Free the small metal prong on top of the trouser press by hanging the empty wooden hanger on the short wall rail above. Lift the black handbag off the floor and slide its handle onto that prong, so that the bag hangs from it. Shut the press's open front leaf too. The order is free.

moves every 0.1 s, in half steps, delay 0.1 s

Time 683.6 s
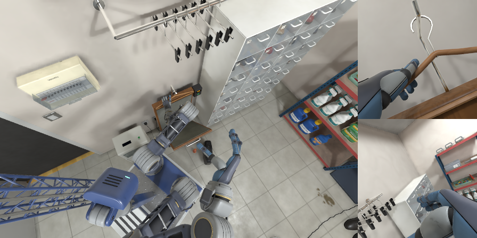C568 R527607276463516592593496538081t513490603i518589604m503590605r489590602e464655196 L475801415507564576550564441000t554420567i520432588m504430594r489434589e513715349

Li499510494m500511493r501511493
Li500509493m500509492r500509492
Li500508492m500509491r500507491
Li500507492m500507491r500506491
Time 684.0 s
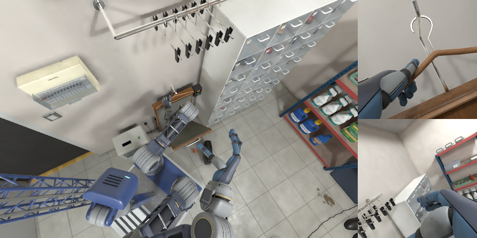C568 R527607276463516592593496538081t513490603i518589604m503590605r489590602e464655196 L475801415507564576550564441000t554420567i519447579m504446583r490450578e513715349

Li500505491m500506491r500505491
Li500505491m500506490r500505491
Li500505491m500506490r500505490
Li500505491m500506490r500505490
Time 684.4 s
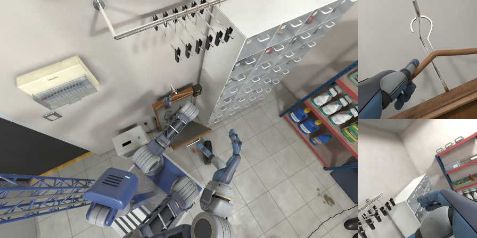C568 R527607276463516592593496538081t513490603i518589604m503590605r489590602e464655196 L475801415507564576550564441000t554420567i519454567m504454570r490457566e513715349

Li500502496m500505490r500504490
Li501500500m500499500r500500501
L499498498i500500499m500500499r500500499
Lm500500499r500500499
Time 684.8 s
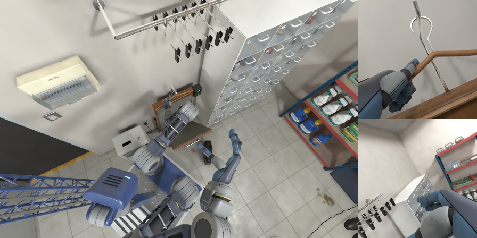C568 R527607276463516592593496538081t513490603i518589604m503590605r489590602e464655196 L475801415507564576550564441000t554420567i519457563m504458563r490460559e513715349

Lm500500498r500500498
Li500500497m500500497r500500498
L499498498501500502500m500500497r500500498
Li500500497m500500496r500500497
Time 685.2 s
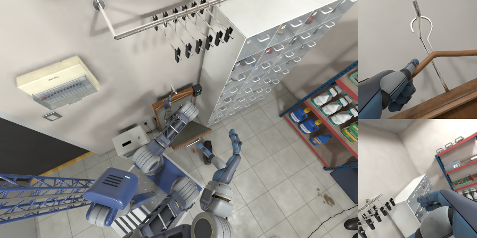C568 R527607276463516592593496538081t513490603i518589604m503590605r489590602e464655196 L475801415507564576550564442000t554420567i519458560m504458560r490460557e513715349

Li500500497m500500496r500500497
Li500500497r500500497
L497494499503500501500i500500497m500500497r500500497
L497486502506498503500i500500497m500500497r500500497
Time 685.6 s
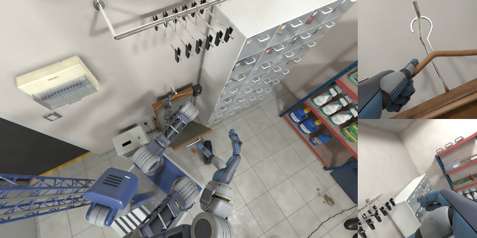C568 R527607276463516592593496538081t513490603i518589604m503590605r489590602e464655196 L475801415506564577549565442000t553419567i519458556m504458556r490460553e513716349

L496480505510496506500i500500497m500499497
L496476505513494506500t498499500i500500497m500499497r500499498
L499476498513494506500t495498499i500500497m500499497r500499497
L503478489513494506500t495497499m500499497
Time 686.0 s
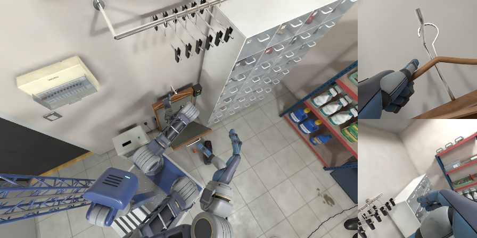C568 R527607276463516592593496538081t513490603i518589604m503590605r489590602e464655196 L474796416501558581548571449000t553419567i519458553m504459553r490460551e514716348

L509484476514494508500t495498499i501499497m500499497
L516488460515494510500m500499497r500499497
L523486449516494507500t497499500i500499497m500499497
L526478445516494507500t498499500i500499497m500499497r500499497
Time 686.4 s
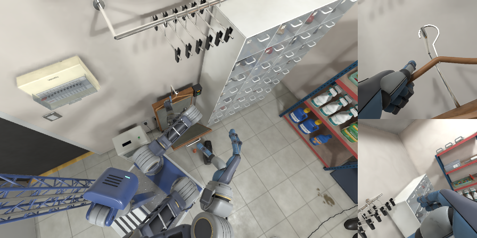C568 R527607276463516592593496538081t513490603i518589604m503590605r489590602e464655196 L477793410494549587545579458000t547417566i520459551m504460551r490461549e518718344

L523466449514496508500i500499497m500499497
L521450457512496505500i500499497m500499497r499499497
L516446468508496502500i500499497m500499497
L508454479505498501500m500499497
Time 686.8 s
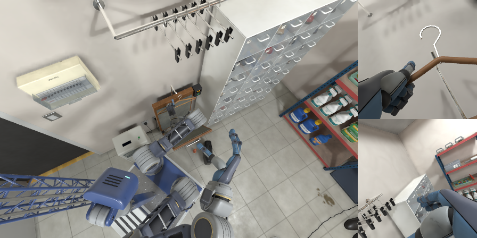C568 R527607276463516592593496538081t513490603i518589604m503590605r489590602e464655196 L482785400489541591543584467000t545416566i519460548m504461548r490462547e524716338

L503470489m500499497r500499497
L501486495m500499497
hold
Lm500498498r500499497
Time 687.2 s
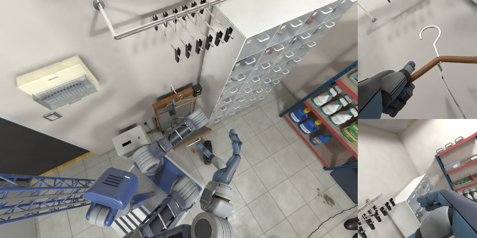C568 R527607276463516592593496538081t513490603i518589604m503590605r489590602e464655196 L483780398489539591543585469000t545416566i519461547m504462546r489463545e525710335

hold
hold
L498480504500504500500r500499497
L497458511499510498500
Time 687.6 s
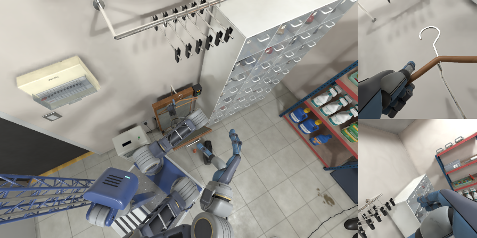C568 R527607276463516592593496538081t513490603i518589604m503590605r489590602e464655196 L483780398489539591543585469000t545416566i519461547m504462545r490463544e525711335

L500430519498516497500
L498410524497520495500r500499497
L497398527497522495500
L496394525499524494500
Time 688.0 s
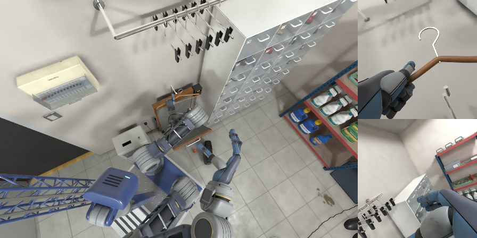C568 R527607276463516592593496538081t513490603i518589604m503590605r489590602e464655196 L483764403501541591540583462000t545416566i519461547m504462545r490464542e523698334

L496390525499524494500r500498498
L495388524501524495500r500498498
L493388520503524494500
L491390517503524494500r500498498e446412472
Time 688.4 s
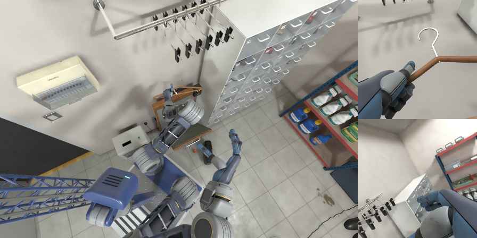C568 R527607276463516592593496538081t513490603i518589604m503590605r489590602e464655196 L483741409519541589536582455000t545416566i519461547m504462545r490464540e514677330

L489388509501524495500e439412464
L488388503500524493500
L485388498500526493500
L481390491503528494500
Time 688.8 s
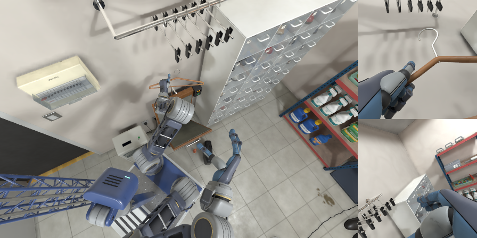C568 R527607276463516592593496538081t513490603i518589604m503590605r489590602e464655196 L482717411536539585532580450000t545416566i519461547m504462545r490464540e501658323

L476390484503530494500
L475392478500530493500e405434438
L473394470500532493500e404444432
L471398463503534494500
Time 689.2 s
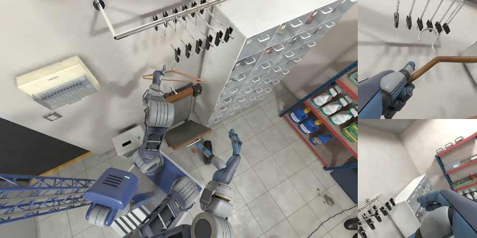C568 R527607276463516592593496538081t513490603i518589604m503590605r489590602e464655196 L477694407556535575524580445000t545416566i519461547m504462545r490464540e481642311

L468400458503534494500
L467402457502536496500
L466402455502536496500
L469404456503534498500
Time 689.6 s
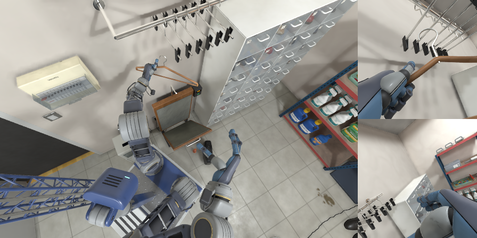C568 R527607276463516592593496538081t513490603i518589604m503590605r489590602e464655196 L471673398574531559513580442000t545416566i519461547m504462545r490464540e460634295

L476404463503526498500
L482404473503520498500
L490408483502512499500
L495416491500506500500
